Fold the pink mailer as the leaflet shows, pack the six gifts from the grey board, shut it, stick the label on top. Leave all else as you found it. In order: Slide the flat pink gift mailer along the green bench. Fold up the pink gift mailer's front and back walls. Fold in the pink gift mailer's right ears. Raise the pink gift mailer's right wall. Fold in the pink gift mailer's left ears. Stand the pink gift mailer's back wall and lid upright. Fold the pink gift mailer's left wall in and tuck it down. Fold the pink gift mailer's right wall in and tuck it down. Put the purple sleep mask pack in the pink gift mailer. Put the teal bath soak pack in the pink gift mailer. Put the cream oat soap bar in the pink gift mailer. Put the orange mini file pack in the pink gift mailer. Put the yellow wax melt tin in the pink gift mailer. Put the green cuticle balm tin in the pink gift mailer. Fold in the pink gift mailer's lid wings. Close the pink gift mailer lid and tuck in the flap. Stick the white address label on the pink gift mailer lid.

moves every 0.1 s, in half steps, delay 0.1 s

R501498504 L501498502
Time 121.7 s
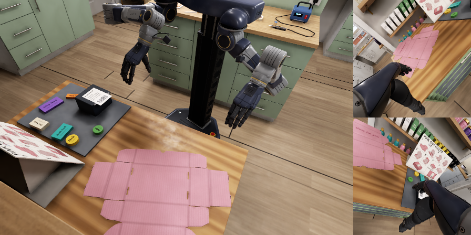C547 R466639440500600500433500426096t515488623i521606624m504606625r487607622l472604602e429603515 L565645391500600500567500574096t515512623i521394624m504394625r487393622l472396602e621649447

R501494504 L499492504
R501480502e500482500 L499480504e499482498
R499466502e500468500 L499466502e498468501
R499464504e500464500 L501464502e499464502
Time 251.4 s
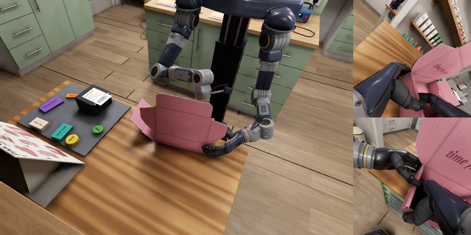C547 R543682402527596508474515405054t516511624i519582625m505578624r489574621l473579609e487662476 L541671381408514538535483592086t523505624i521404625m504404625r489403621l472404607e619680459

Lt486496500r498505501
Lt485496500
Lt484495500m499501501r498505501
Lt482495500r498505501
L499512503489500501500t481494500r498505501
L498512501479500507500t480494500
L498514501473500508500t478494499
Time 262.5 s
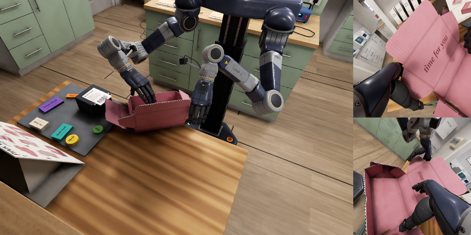C547 R471654421507599491586489450096t515488623i521604625m504607626r487607622l472603603e456646499 L525652399495600501526500597084t515503625i521404625m504403625r487403621l472404607e599642406

R524526503503496510500
R518528504502498508500
R512532500
R505536502501498502500
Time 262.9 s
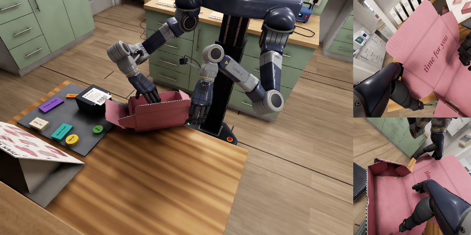C547 R476660421499600493588497452096t515488623i521604625m504607626r487607622l472605602e457648500 L525652399495600501526500597084t515503625i521404625m504403625r487403621l472404607e599642406

R503538501
R503536501
R501538502
R501538502
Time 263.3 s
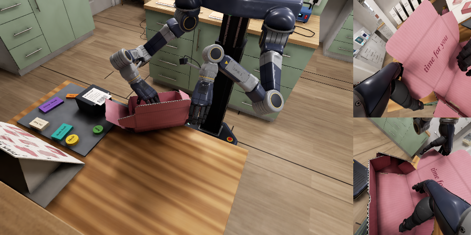C547 R477668421499600493588498453096t515488623i521604625m504607626r487607622l472605602e460652501 L525652399495600501526500597084t515503625i521404625m504403625r487403621l472404607e599642406

R501536502
R503534501
R503534501
R501534502e505510509
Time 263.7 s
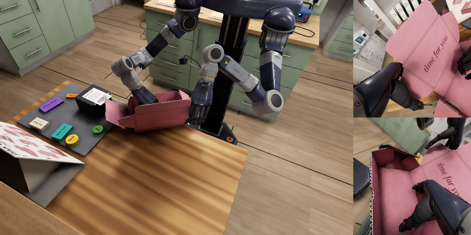C547 R477677421499600493588498453096t515488623i521604625m504607626r487607622l472605602e463656503 L525652399495600501526500597084t515503625i521404625m504403625r487403621l472404607e599642406

R501528502 L505498502
R503520501 L511496503
R503516501 L524492507
R504512503 L537490509e526502497
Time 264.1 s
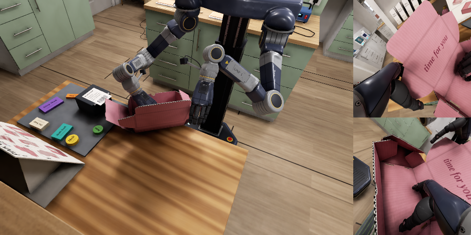C547 R477684421499600493588498453096t515488623i521604625m504607626r487607622l472605602e464658504 L526652399495600501526500597084t515503625i521404625m504403625r487403621l472404607e600642405

R504512503 L549490505502502503500e547492490
R501512502 L557492496506504506500e574484484
L572496474515510515500e621490495
L586500450525516525500e656516526
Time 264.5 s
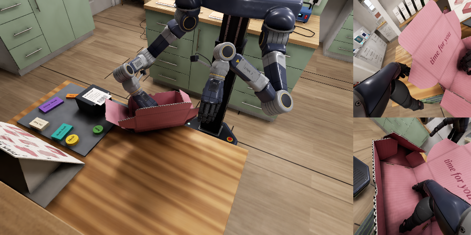C547 R477684421499600492588497453096t514487623i521604625m504606625r487607622l472605602e465658505 L536650400492600503527499596084t515503625i521404625m504403625r487403621l472404607e610640404

Rt501501500 L599504431533520534500e650552565
L602506420535524542500e615568587
R501512502 L603508413536524544500
Rt502502501 L600508412536524544500
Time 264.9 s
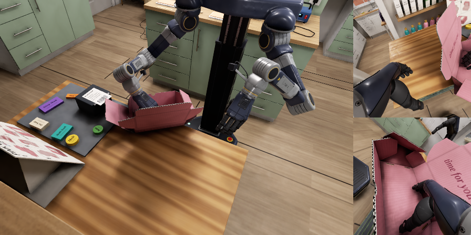C547 R477684421499600492588497453096t514487622i521604625m504606625r487607622l472605602e465658505 L556651387471592528543487589084t515503625i521404625m504403625r487403621l472404607e640649416

L592508419534524541500
Rt502503501 L586510427530524538500
Rt502503501 L570508441525520532500
L551508456519514522500
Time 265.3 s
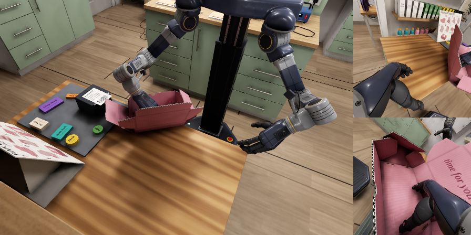C547 R477684421499600492588497453096t515487622i521604625m504606625r487607622l472605602e465658505 L576652370453568556564482575084t515503625i521404625m504403625r487403621l472404607e645652421

Rt502504501 L529504475511508512500
hold
Rt502505501 L501500502
Rt502506501
